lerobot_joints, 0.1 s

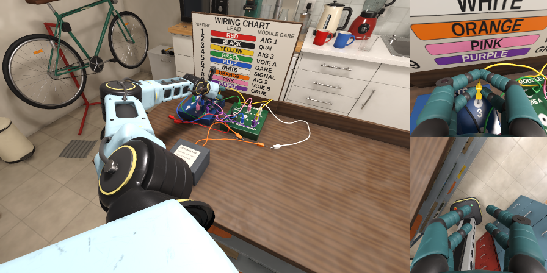R joints 116 72 -100 119 -76 99 -29, 396 -285 195, 0 0 -100, -23 -97 0, 25, tips 19 -20 131, 19 20 131, -19 20 131, -19 -20 131. L joints 124 101 -138 70 -94 16 -87, 461 767 82, 74 42 -52, 49 -87 0, 0, tips 19 6 128, 19 -3 127, -19 -10 130, -19 11 130. Torso joints 680. Base. Head 66 44. Camera 86 76 535, 29 66 -69, 92 -40 0
{"right_j1.pos": 116.1, "right_j2.pos": 72.0, "right_j3.pos": -100.2, "right_j4.pos": 119.3, "right_j5.pos": -75.9, "right_j6.pos": 98.7, "right_j7.pos": -29.2, "right_grip.pos": 22, "right_thumb_x.pos": 18.5, "right_thumb_y.pos": -20.4, "right_thumb_z.pos": 130.9, "right_index_x.pos": 18.6, "right_index_y.pos": 20.3, "right_index_z.pos": 130.7, "right_middle_x.pos": -18.6, "right_middle_y.pos": 20.4, "right_middle_z.pos": 130.9, "right_ring_x.pos": -18.6, "right_ring_y.pos": -20.4, "right_ring_z.pos": 130.9, "left_j1.pos": 123.9, "left_j2.pos": 101.0, "left_j3.pos": -138.2, "left_j4.pos": 69.5, "left_j5.pos": -93.5, "left_j6.pos": 15.6, "left_j7.pos": -87.0, "left_grip.pos": 0, "left_thumb_x.pos": 18.7, "left_thumb_y.pos": 6.2, "left_thumb_z.pos": 127.8, "left_index_x.pos": 18.6, "left_index_y.pos": -3.3, "left_index_z.pos": 126.6, "left_middle_x.pos": -18.6, "left_middle_y.pos": -10.3, "left_middle_z.pos": 130.4, "left_ring_x.pos": -18.6, "left_ring_y.pos": 11.2, "left_ring_z.pos": 130.0, "t1.pos": 679.9, "forward.pos": 0.0, "left.pos": 0.0, "turn_left.pos": 0.0, "pan.pos": 66.2, "tilt.pos": 43.5}

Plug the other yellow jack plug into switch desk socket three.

{"right_j1.pos": 116.2, "right_j2.pos": 71.9, "right_j3.pos": -100.1, "right_j4.pos": 119.2, "right_j5.pos": -75.7, "right_j6.pos": 98.9, "right_j7.pos": -29.1, "right_grip.pos": 22, "right_thumb_x.pos": 18.5, "right_thumb_y.pos": -20.9, "right_thumb_z.pos": 130.7, "right_index_x.pos": 18.6, "right_index_y.pos": 21.0, "right_index_z.pos": 130.5, "right_middle_x.pos": -18.6, "right_middle_y.pos": 20.8, "right_middle_z.pos": 130.8, "right_ring_x.pos": -18.6, "right_ring_y.pos": -20.9, "right_ring_z.pos": 130.8, "left_j1.pos": 119.6, "left_j2.pos": 103.4, "left_j3.pos": -132.9, "left_j4.pos": 72.5, "left_j5.pos": -96.8, "left_j6.pos": 16.6, "left_j7.pos": -84.9, "left_grip.pos": 0, "left_thumb_x.pos": 18.7, "left_thumb_y.pos": -13.6, "left_thumb_z.pos": 116.7, "left_index_x.pos": 18.6, "left_index_y.pos": 24.1, "left_index_z.pos": 107.6, "left_middle_x.pos": -18.6, "left_middle_y.pos": 23.1, "left_middle_z.pos": 107.6, "left_ring_x.pos": -18.6, "left_ring_y.pos": -21.8, "left_ring_z.pos": 108.3, "t1.pos": 678.6, "forward.pos": -0.1, "left.pos": 0.0, "turn_left.pos": 0.0, "pan.pos": 66.1, "tilt.pos": 43.5}
